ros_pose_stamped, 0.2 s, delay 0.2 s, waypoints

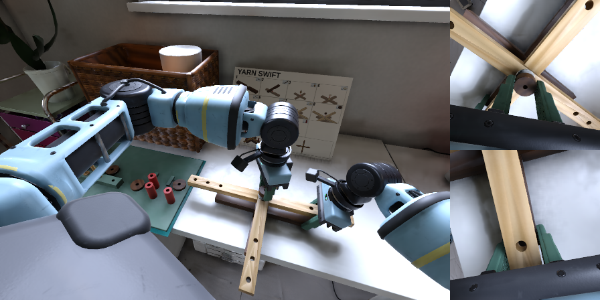R 554 49 18, -13 33 -93, 93 37 0, 35. L 509 165 95, 0 -1 -100, 68 74 0, 31. Base. Head 39 41. Camera 202 53 510, 58 48 -66, 64 -77 0
right_pose: {position: {x: 0.5543, y: 0.0485, z: 0.0183}, orientation: {x: -0.551, y: -0.815, z: -0.101, w: 0.150}}
right_gripper: {position: 0.0353}
left_pose: {position: {x: 0.5087, y: 0.1649, z: 0.0949}, orientation: {x: 0.364, y: 0.931, z: -0.003, w: 0.004}}
left_gripper: {position: 0.0308}
base: {forward: 0.0000, left: 0.0000, turn_left: 0.000}
head: {pan: 0.688, tilt: 0.722}

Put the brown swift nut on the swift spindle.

right_pose: {position: {x: 0.5536, y: 0.0480, z: 0.0177}, orientation: {x: -0.551, y: -0.814, z: -0.102, w: 0.151}}
right_gripper: {position: 0.0257}
left_pose: {position: {x: 0.5072, y: 0.1648, z: 0.0939}, orientation: {x: 0.384, y: 0.923, z: -0.007, w: 0.002}}
left_gripper: {position: 0.0000}
base: {forward: 0.0000, left: 0.0003, turn_left: 0.001}
